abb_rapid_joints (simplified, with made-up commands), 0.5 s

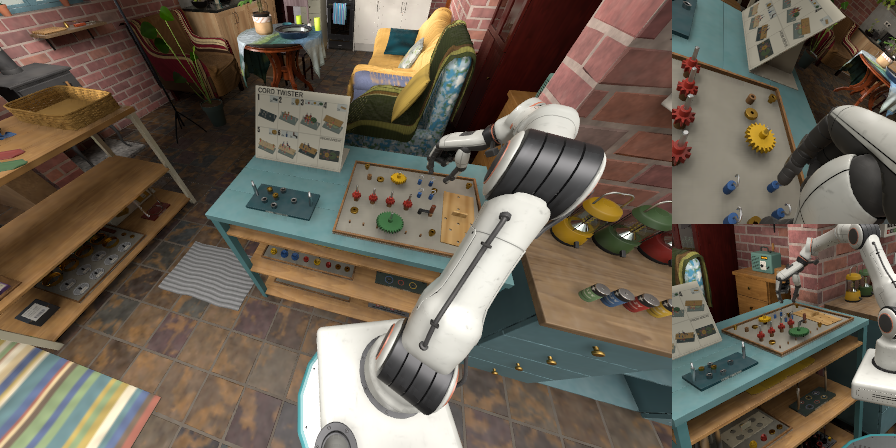R joints 41 32 76 19 81 -116, 639 -300 110, 4 3 -100, 80 60 5, 24, tips 22 34 177, 22 98 178, 9 62 105, -14 57 93, -30 55 85. Torso joints 434. Base. Head -6 51. Camera 17 147 645, 62 -6 -78, -10 -100 0
MoveAbsJ [40.5,32.0,75.9,19.3,81.0,-115.7], v10, fine, tool0;
g_MoveTo 24.4;
Set_thumb [21.6,34.4,176.5];
Set_index [21.9,98.2,178.1];
Set_middle [8.8,62.1,105.5];
Set_ring [-14.1,57.1,93.4];
Set_little [-30.1,55.5,84.8];
Set_torso [434.3];
Set_base [0.0,0.0,0.0];
Set_head [-5.7,51.3];

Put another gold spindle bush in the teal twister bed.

MoveAbsJ [41.5,35.1,78.0,22.3,76.1,-117.8], v150, fine, tool0;
Set_thumb [21.8,34.3,176.6];
Set_index [21.6,97.2,178.0];
Set_middle [8.7,61.7,105.2];
Set_ring [-14.2,57.3,93.2];
Set_little [-30.3,55.3,84.9];
Set_head [-5.8,51.3];
